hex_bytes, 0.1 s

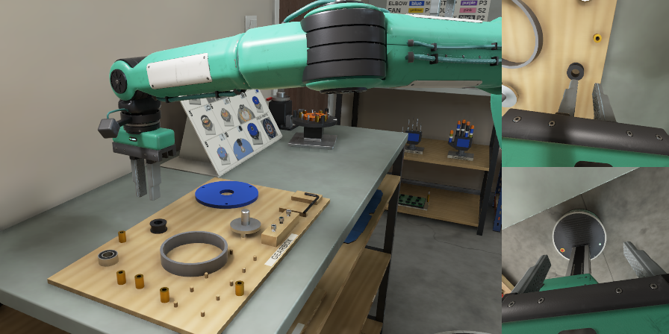R 498 25 1219, 0 100 -1, 62 1 78, 110. L -192 317 762, 1 100 0, -86 1 51, 23. Base. Camera 403, 0 33 94, 100 0 0

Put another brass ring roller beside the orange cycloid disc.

8008008008008008000008A98128267FE8057F7CAB800800800
